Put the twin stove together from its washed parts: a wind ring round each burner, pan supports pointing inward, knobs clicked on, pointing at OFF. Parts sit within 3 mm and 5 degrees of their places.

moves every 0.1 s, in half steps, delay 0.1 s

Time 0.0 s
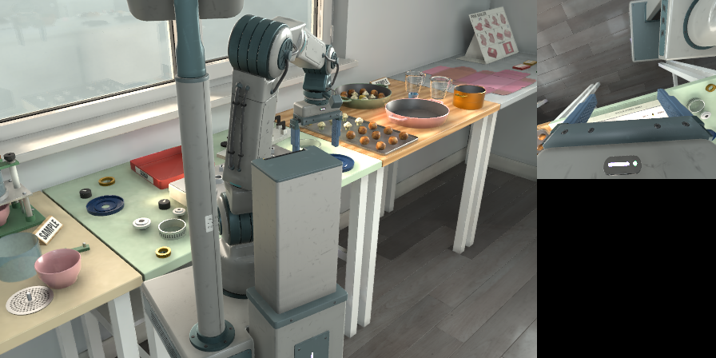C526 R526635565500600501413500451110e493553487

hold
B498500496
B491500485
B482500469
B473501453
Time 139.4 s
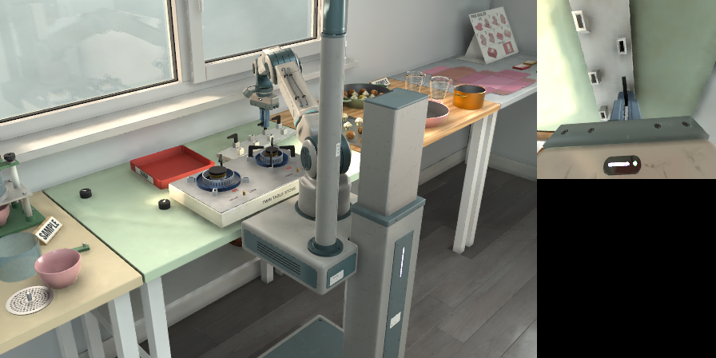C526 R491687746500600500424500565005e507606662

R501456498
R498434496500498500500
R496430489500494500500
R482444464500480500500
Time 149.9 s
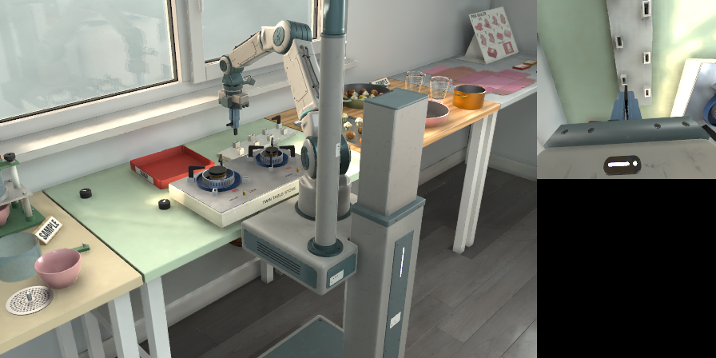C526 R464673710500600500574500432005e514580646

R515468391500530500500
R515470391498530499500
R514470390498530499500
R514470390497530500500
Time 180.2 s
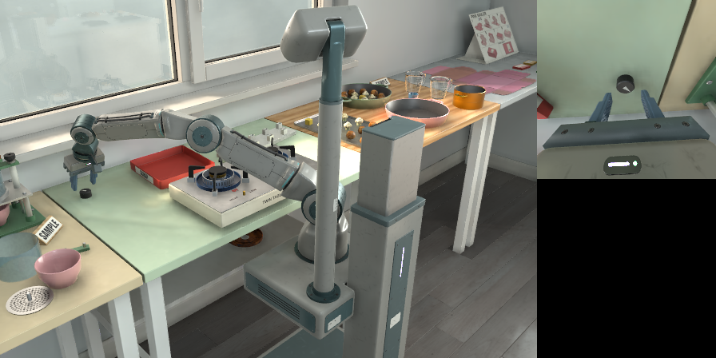C526 R348690626472591530427500432052e452637599

R503530500
R502522501
R500514500
R500508500
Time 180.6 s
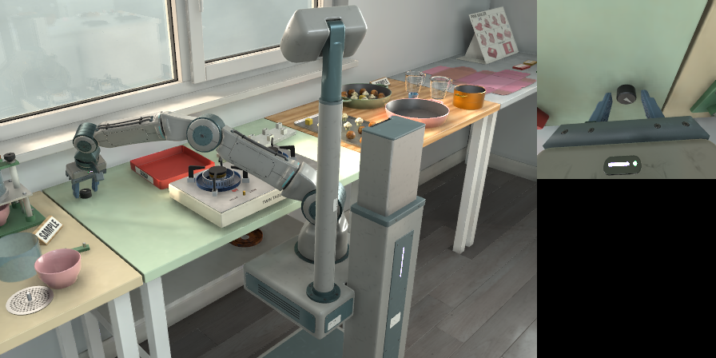C526 R349696626472591530427500432052e452636599

hold
hold
R500500500500500500471
hold
hold
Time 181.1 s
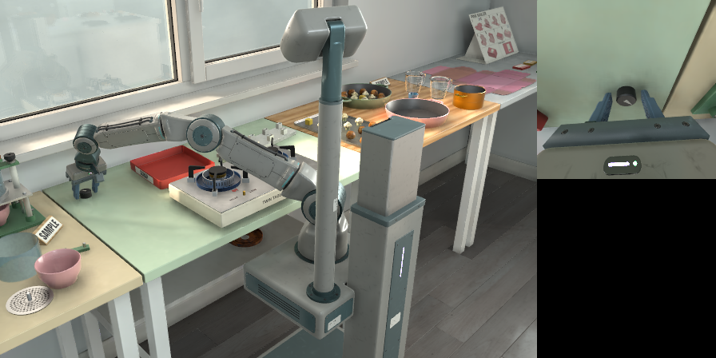C526 R349696626472591530427500432052e452637599

hold
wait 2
R507480498
R518460496500502500500
R550450490500506500500
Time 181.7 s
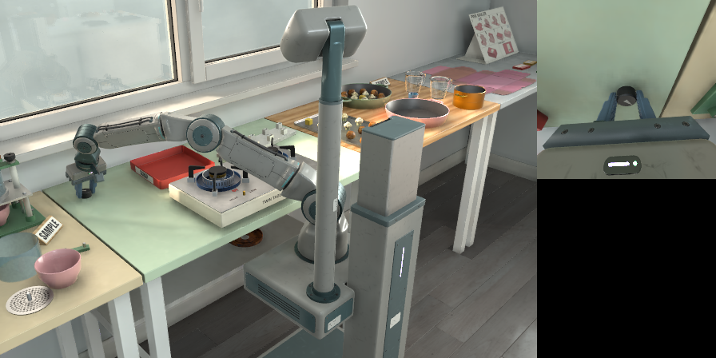C526 R349695626472591530427500432034e452636599

R582458485500512500500
R603460478500516500500
R605460477498516499500
R605464477498516499500
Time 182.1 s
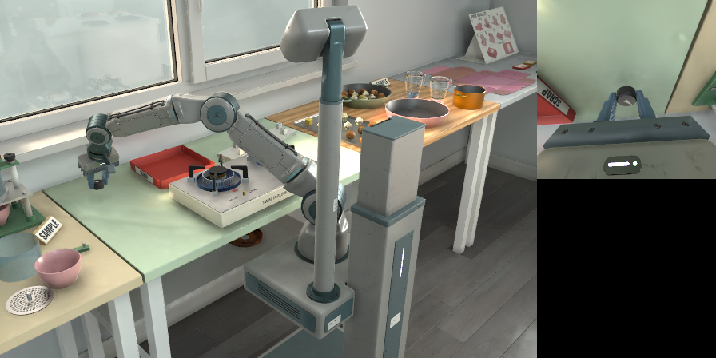C526 R363686623474591532422500437034e465618597

R607464478500516500500
R607466476500516500500
R607468476500516497500
R608472477500516497500
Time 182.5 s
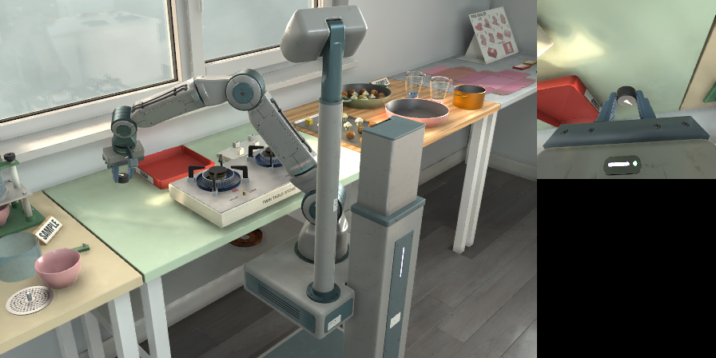C526 R385679618477591535416499446034e483602592

R608472477500516500500
R608470477500516500500
R607470476498516499500
R607472476498516499500
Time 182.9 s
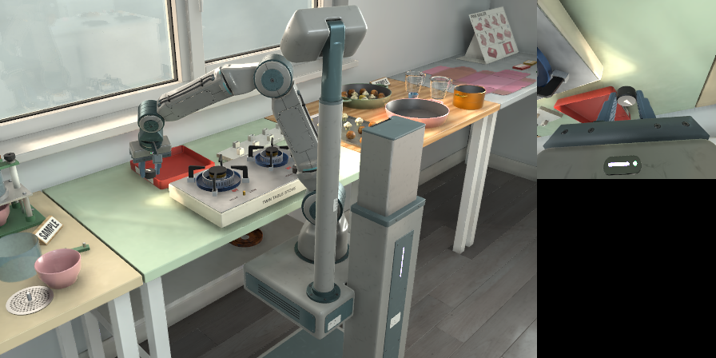C526 R410672613481591537410499457034e507590585

R607472476501516498500
R607470476501516498500
R607472476500516500500
R608474477498516499500
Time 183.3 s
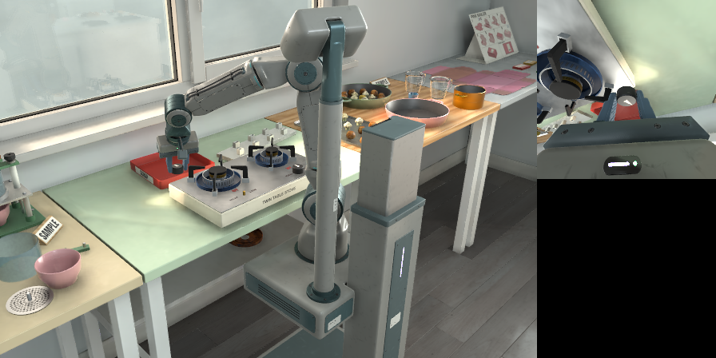C526 R430667608485591539406499466034e522587581

R609478475498516499500
R609488475501518498500
R609496475501518498500
R608506477500516500500
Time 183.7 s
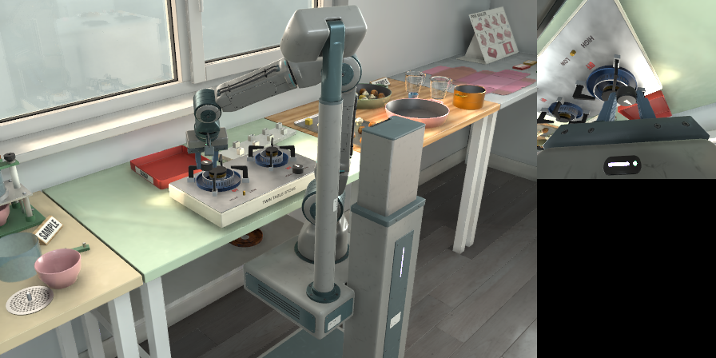C526 R455663603490591541402498479034e548587575

R603514478498514499500
R582516482498512499500
R555512487501510498500
R528506493
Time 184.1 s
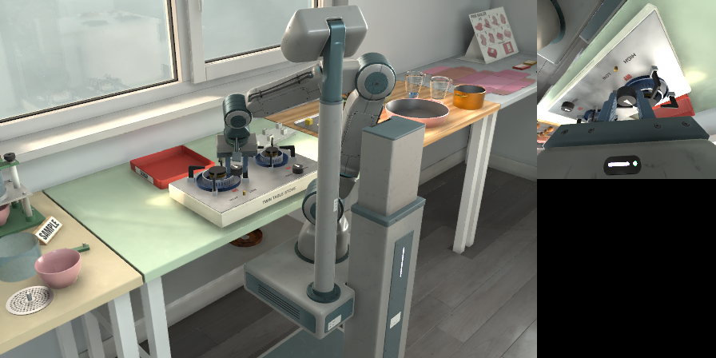C526 R474666598494591541401498489034e564591572

hold
hold
hold
R500516497498500499500
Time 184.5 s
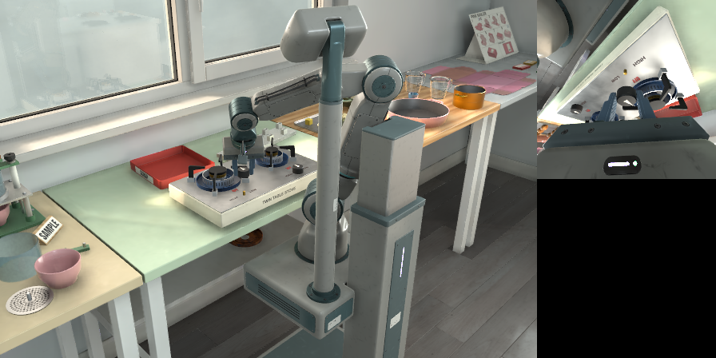C526 R477667598495591542401499490034e565592571

R501534496
R501548496497500498500
R501550496497502498500
R500542497
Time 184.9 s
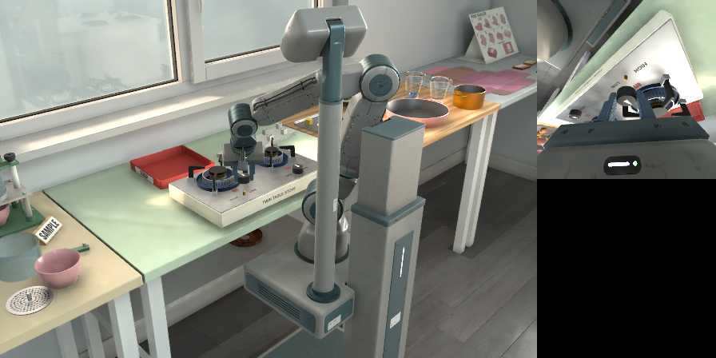C526 R477674597496591540400500490034e561590572

R501532498
R501522498
R501520498
R500520500
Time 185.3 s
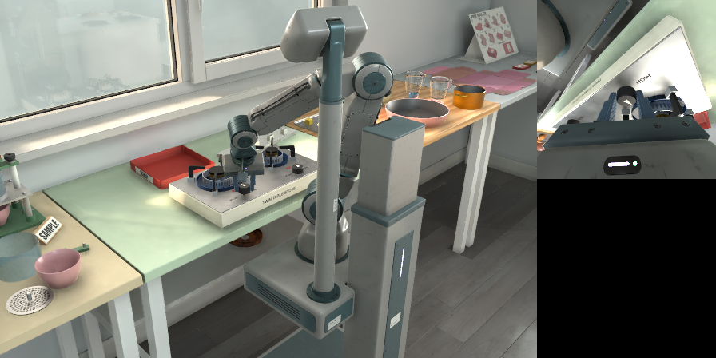C526 R477680597496591540400500491034e559590572

R500520500
R500516500
R501520498498500499500
R501526498
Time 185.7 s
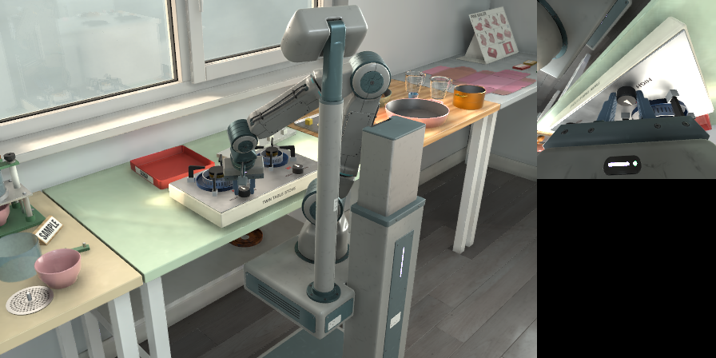C526 R476682597496591541400500491034e557589572

R501530498
R501530498
hold
hold
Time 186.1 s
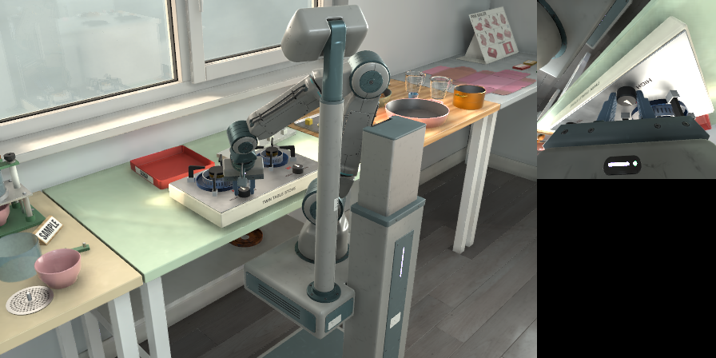C526 R476682597497591542400501491034e556589572

R501522498
R501514498
R501506498
R501498498
hold
